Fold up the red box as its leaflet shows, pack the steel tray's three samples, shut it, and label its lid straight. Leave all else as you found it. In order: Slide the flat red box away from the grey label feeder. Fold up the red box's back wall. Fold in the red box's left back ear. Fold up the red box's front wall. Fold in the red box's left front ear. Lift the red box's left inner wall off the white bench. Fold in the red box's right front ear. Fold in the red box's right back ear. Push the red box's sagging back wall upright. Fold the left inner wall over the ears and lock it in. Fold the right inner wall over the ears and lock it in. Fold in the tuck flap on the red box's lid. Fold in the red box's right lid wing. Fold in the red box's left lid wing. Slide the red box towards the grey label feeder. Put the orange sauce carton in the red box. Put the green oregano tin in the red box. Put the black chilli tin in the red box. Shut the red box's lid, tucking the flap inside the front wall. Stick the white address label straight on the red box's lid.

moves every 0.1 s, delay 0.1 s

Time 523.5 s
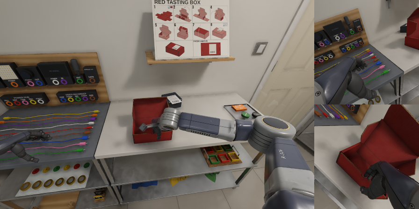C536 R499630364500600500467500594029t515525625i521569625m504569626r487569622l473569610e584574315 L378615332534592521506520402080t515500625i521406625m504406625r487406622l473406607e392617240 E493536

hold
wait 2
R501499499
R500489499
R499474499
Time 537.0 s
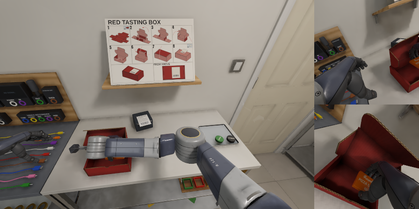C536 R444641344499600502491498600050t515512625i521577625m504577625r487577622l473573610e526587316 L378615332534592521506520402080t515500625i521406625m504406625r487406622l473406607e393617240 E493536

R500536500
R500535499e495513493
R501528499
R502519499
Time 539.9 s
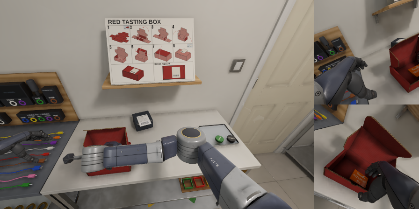C535 R453637331499600502492498600061t515509624i521584625m504585625r488586622l473587610e534587318 L378615332534592521506520402080t515500625i521406625m504406625r487406622l473406607e393617240 E493536

R558500502e553505506
R558501508500502499500e554505502
R555501512500504499500e551504498
R554502515499506500500e550500495
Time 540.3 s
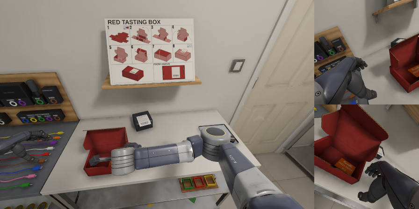C536 R477637334500600503495497600061t515509624i521584625m504585625r488586622l473587610e557589319 L378615332534592521506520402080t515500625i521406625m504406625r487406622l473406607e393617240 E493536

R553503518500507500500
R553503520500507499500
R553503520500507499500e546498485
R553502519500507500500e545496482
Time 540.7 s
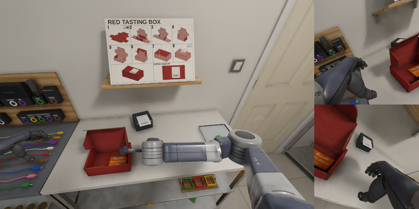C536 R501639343500600502506498600061t515509624i521584625m504585625r488586622l473587610e578589313 L378615332534592521506520402080t515500625i521406625m504406625r487406622l473406607e392617240 E493536

R553502519500507500500e542496479
R553502520501507500500e539496477
R553502520501507500500e535496476
R553503519500507500500e532495475
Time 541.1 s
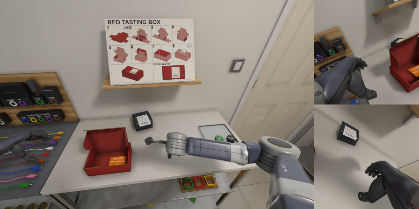C536 R521640351500600503515497599061t515509624i521584625m504585625r488586622l473587610e596587303 L378615332534592521506520402080t515500625i521406625m504406625r487406622l473406607e392617240 E493536

R553503519500507500500e528495475
R553502519500507499500e524496476
R553502520501507499500e520496478
R552502520501507500500e518495479
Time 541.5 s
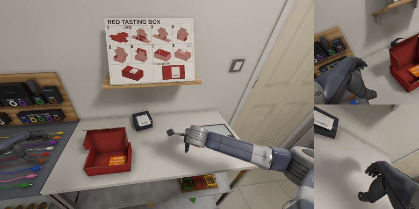C536 R544641360501600502525497597061t515509624i521584625m504585625r488586622l473587610e607585292 L378615332534592521506520402080t515500625i521406625m504406625r487406622l473406607e392617240 E493536

R552502519500507500500e514496482
R552502519500507500500e511497484
R552502519501507500500e509497487
R552502520501507500500e507497490
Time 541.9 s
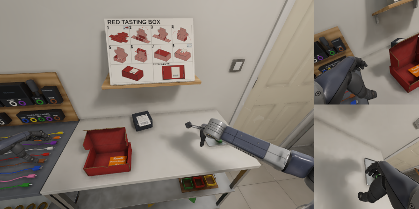C536 R570643370501600503537497593061t515509624i521584625m504585625r488586622l473587610e613584285 L378615332533592521506520402080t515500625i521406625m504406625r487406622l473406607e392617240 E493536

R553502520501507500500e504497494
R553502519501507499500e502498497
R552503519501507499500e500498501
R539502514500505500500
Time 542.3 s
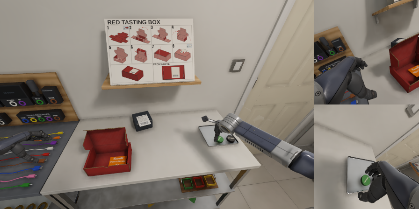C536 R591644378502600503545497589061t515509624i521584625m504585625r488586622l473587610e614583283 L378615332533592521506520402080t515500625i521406625m504406625r487406622l473406607e392617240 E493536

R518500506
R503499500501501500500
hold
hold
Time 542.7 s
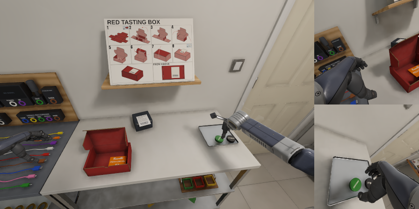C536 R599644381501600503549496587061t515509624i521584625m504585625r488586622l473587610e614583283 L378615332533592521506520402080t515500625i521406625m504406625r487406622l473406607e392617240 E493536

R495518504500494499500t500499500i500502500m500502500r499501500l500502500
R491536508500489500500
R493536505500492500500m500501500e492516505
R498527500l499502499e494511504
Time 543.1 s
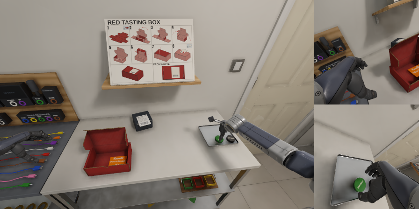C536 R596654383501600503540497592063t515508624i521586625m504586625r487587622l473588610e612588285 L378615332533592521506520402080t515500625i521406625m504406625r487406622l473406607e392617240 E493536

R500514498
R500503498
Rl499504499
Rt500499500
